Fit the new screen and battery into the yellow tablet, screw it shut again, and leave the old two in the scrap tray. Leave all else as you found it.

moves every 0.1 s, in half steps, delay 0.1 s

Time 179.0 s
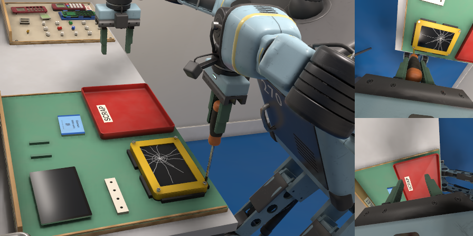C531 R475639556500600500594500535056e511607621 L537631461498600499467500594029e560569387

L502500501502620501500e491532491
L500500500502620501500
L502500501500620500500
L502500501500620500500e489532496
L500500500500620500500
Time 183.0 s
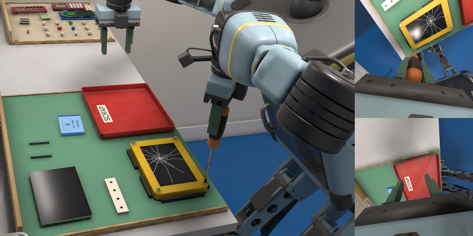C531 R475639556500600500594500535056e511607621 L537632461498600500524500597029e559572386

L499504497498378499500e511462513
L499504497500378500500
L501504498500378500500
L500504500498380499500e512464516
L498504499498414499500
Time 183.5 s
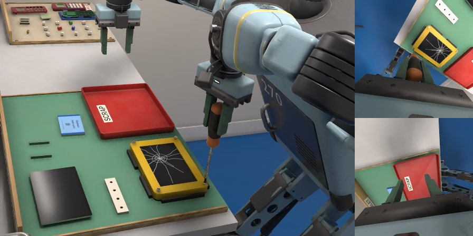C531 R475639556500600500594500535056e511607621 L537632461499600498423500564029e562563389

L500504500500464500500
hold
hold
L500496500500500500500
L500488500500508500500
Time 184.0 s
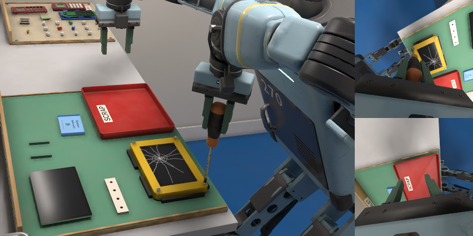C531 R475639556500600500594500535056e511607621 L537632461500600498405501531029e563559391

L500488500500550500500
L500496500502594501500e491526488
L500500500502616501500
L499500502500620500500
L499500502500618500500e485536490
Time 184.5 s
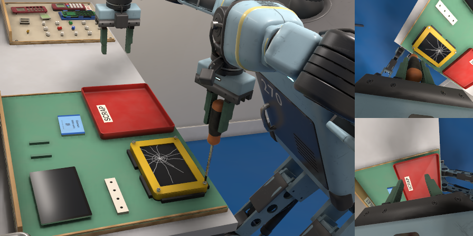C531 R475638556500600500594500535056e511607621 L537631461499600499438500578029e562564389

L501500503500618500500
L502500501502620501500e491530491
L502500501502620501500
L500500500500620500500
L502500501500620500500
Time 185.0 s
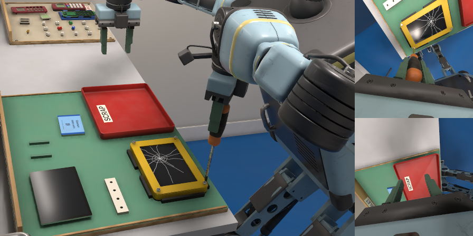C531 R475638556500600500594500535056e511607621 L537631461498600501543500590029e558573386

L502500501502618501500e490532497
L500500500502620501500
L501500498500620500500e488530500
L502500501500622500500
L502500501502620501500e491526500
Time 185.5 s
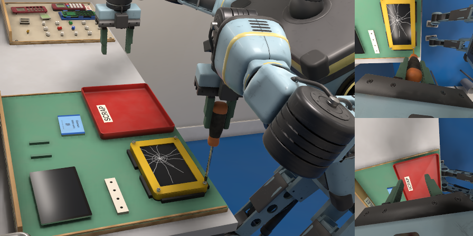C531 R475639556500600500594500535056e511607621 L537631461500600502600500500029e555583385

L500500500502620501500
L499500497500620500500
L500500500500620500500e488524505
L500500500502618501500
L500500500502620501500
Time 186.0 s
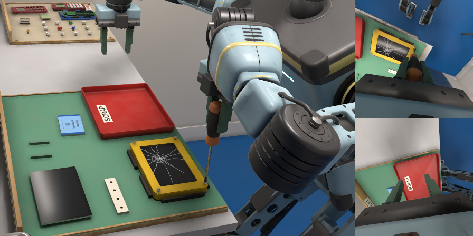C531 R475639556500600500594500535056e511607621 L537631461502600501543500410029e552591386

L500500500502620501500e489526508
L500500500500612500500
L500500500500570500500
hold
L500500500500504500500
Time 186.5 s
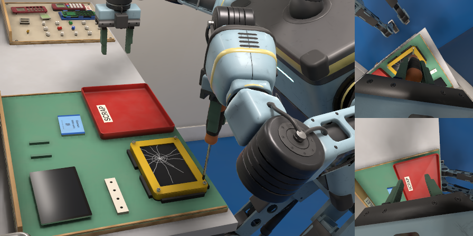C531 R475639556500600500594500535056e511607621 L537631461502600499450500413029e549597388

hold
hold
L500508500e504492497
L501514498500492500500e509484491
L501510498500450500500e514474487
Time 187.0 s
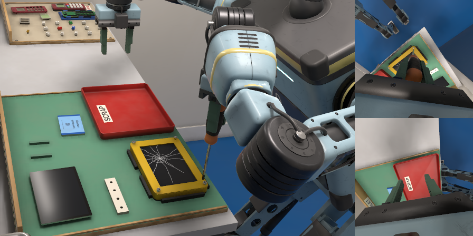C531 R475639556500600500594500535056e511607621 L537631461502600499449500414029e549597388

L503504499500406500500e516468488
L503500499498386499500
L501500498496380498500
L501500498496378498500e509470500
L501500498496380498500
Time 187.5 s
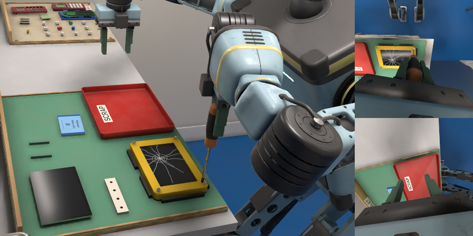C531 R475639556500600500594500535056e511607621 L537633461502600503527502404029e553590385

L501500498496380498500e510468499
L501500498495382497500
L501500498496386495500
L503500499497392496500
L503500499499390497500
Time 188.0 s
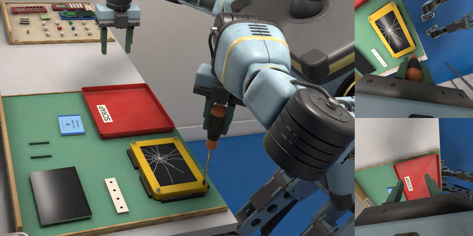C531 R475639556500600500594500535056e511607621 L537633461499600503598501480029e556583384

L501498498499384497500
L500498500497380496500
L500498500499380497500e507466513
L499500502500380500500
L498498499500380500500e511464508
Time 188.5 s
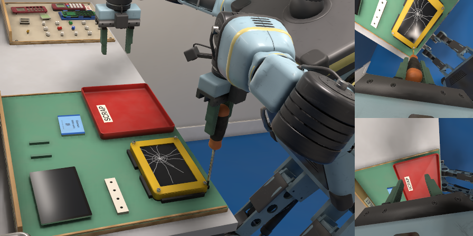C531 R475639556500600500594500535056e511607621 L537633461498600501564501577029e558576386

L498498499500380500500
L498498499500380500500e512464511
L499500497500380500500
L499498497500380500500e514466512
L500500500500380500500
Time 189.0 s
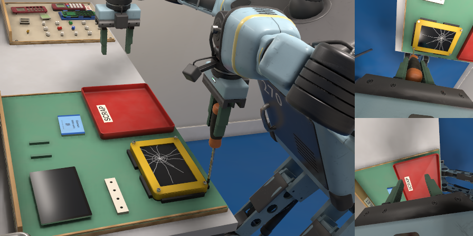C531 R475639556500600500594500535056e511607621 L537633461499600499459501591029e561566388

L500500500500380500500e514462517
L500498500500414500500
L497498501501464503500
hold
hold
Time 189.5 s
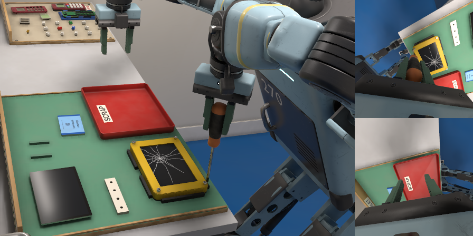C531 R475639556500600500594500535056e511607621 L537633461501600498405501531029e563559391

L497490501
L497484501501508503500
L497486501501550503500
L500496500500594500500e491526488
L502500501500616500500
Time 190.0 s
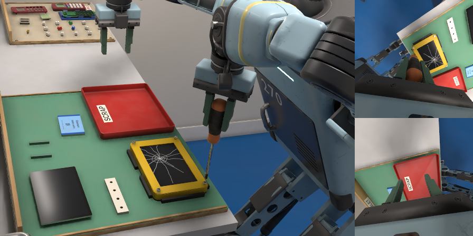C531 R475639556500600500594500535056e511607621 L537630461499600498411500545029e563560390

L502500501500620500500
L500500500500620500500e486536488
L502502501500620500500
L501500503500618500500e488534489
L501500503501618498500
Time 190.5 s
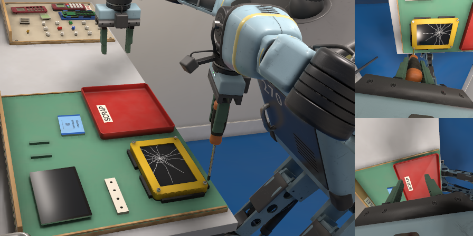C531 R475638556500600500594500535056e511607621 L537631461498600499500501600029e560570387

L500500500500620500500e491530491
L500500500502620501500
L502500501500620500500
L503500499500620500500e489534496
L500500500500620500500
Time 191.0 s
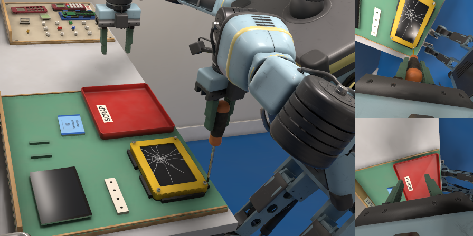C531 R475639556500600500594500535056e511607621 L537631461499600502590500543029e556579385

L500500500502620501500e492526498
L502500501502620501500
L501500498500620500500
L500500500500620500500e486528504
L500500500502620501500
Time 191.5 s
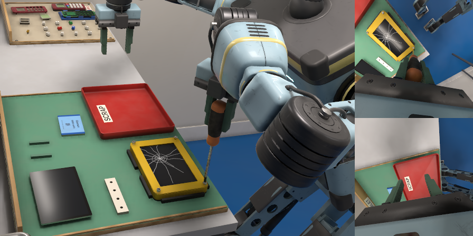C531 R475639556500600500594500535056e511607621 L538630461501600502585501447029e553588385

L500500500502620501500
L500500500500618500500e487526507
L500500500500620500500
L500500500502612501500e492520507
L500500500502572501500
